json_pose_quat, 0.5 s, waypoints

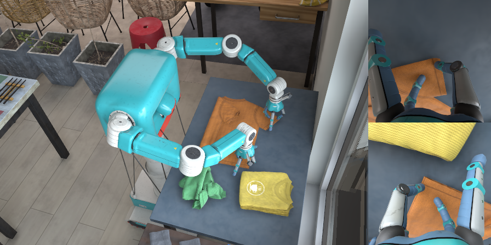R 514 -63 15, 0 1 -100, -94 34 0, 30, tips 0 -22 123, 92 0 112, 0 22 123, -95 0 110. L 594 244 16, 1 -1 -100, 100 0 1, 30, tips 0 22 123, 96 0 108, 0 -22 123, -95 0 110. Base. Camera 701 -1000 1369, -30 60 -74, 94 32 -12
{"right": {"position": [0.514, -0.063, 0.015], "rotation": [0.004, -0.576, 0.817, 0.003], "gripper": 0.030, "thumb": [0.000, -0.022, 0.123], "index": [0.092, 0.000, 0.112], "middle": [0.000, 0.022, 0.123], "ring": [-0.095, 0.000, 0.110]}, "left": {"position": [0.594, 0.244, 0.016], "rotation": [0.004, 0.708, 0.706, 0.000], "gripper": 0.030, "thumb": [0.000, 0.022, 0.123], "index": [0.096, 0.000, 0.108], "middle": [0.000, -0.022, 0.123], "ring": [-0.095, 0.000, 0.110]}, "base": [0.000, 0.000, 0.000]}

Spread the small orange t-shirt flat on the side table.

{"right": {"position": [0.513, -0.063, 0.009], "index": [0.095, 0.000, 0.109], "ring": [-0.097, 0.000, 0.108]}, "left": {"position": [0.594, 0.244, 0.009], "index": [0.096, 0.000, 0.109], "ring": [-0.097, 0.000, 0.108]}}
